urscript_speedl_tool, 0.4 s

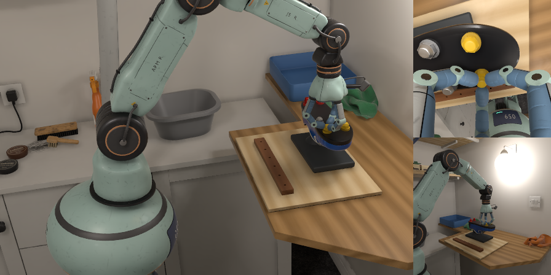R 268 639 1233, 1 100 0, -57 0 -82, 11, tips 0 -14 132, 12 6 132, -12 7 132. Base. Camera 1690, -3 46 89, 100 7 0

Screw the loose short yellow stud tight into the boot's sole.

speedl(in_tool([0.000, -0.001, -0.004, 0.00, 0.00, 0.12]), a=5)
rq_move(222)
set_thumb([0.000, -0.015, 0.003])
set_index([0.015, 0.010, 0.005])
set_middle([-0.013, 0.009, 0.005])
set_base([0.000, 0.000, 0.000])
